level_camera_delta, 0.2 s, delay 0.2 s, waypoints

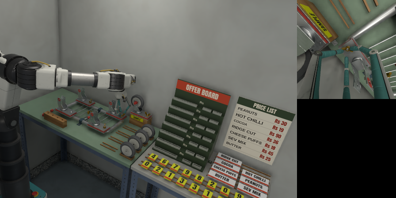R -75 914 1544, 10 98 19, -99 8 10, 28, tips 0 -18 199, 24 6 200, -16 9 200. Base. Camera 981, 6 45 89, 99 -13 0

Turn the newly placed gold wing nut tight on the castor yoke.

R502503495501520504504t500492502i459509488m501499499 B500500500
